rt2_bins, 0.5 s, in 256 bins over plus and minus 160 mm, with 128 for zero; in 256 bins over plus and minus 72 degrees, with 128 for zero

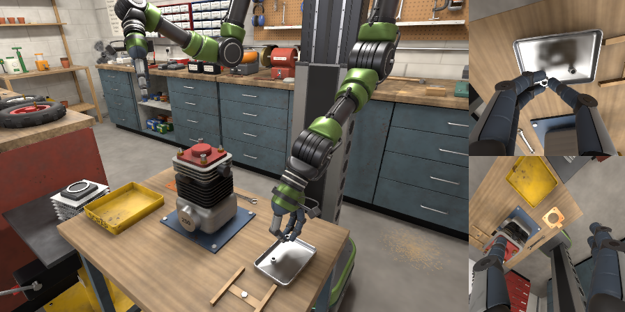R 535 -334 385, 0 0 -100, -59 -81 0, 126, tips 0 -75 146, 12 74 147, -12 74 147. L 534 163 58, 0 1 -100, 95 -30 0, 2, tips 0 9 145, 12 -10 146, -12 -9 147. Base. Camera 1027 395 549, -70 -56 -44, -61 79 -4

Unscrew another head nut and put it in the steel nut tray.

0 128 128 128 128 128 128 0 128 128 128 128 128 128 128 128 128 130 127 107 127 128 129 255 128 128 128 128 128 128 128 128 128 128 128 128
